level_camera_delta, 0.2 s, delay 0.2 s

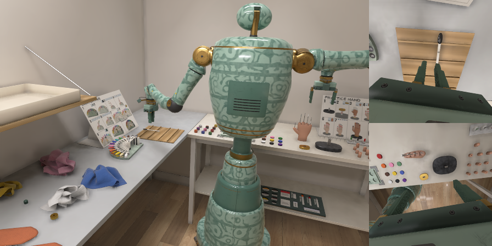R 831 361 1509, 0 100 0, 97 0 -23, 110. L -211 559 1665, -1 100 0, 44 0 90, 21. Base. Camera 654, 1 32 95, 100 -2 0

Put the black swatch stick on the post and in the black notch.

R500500500 L509544528501483501500
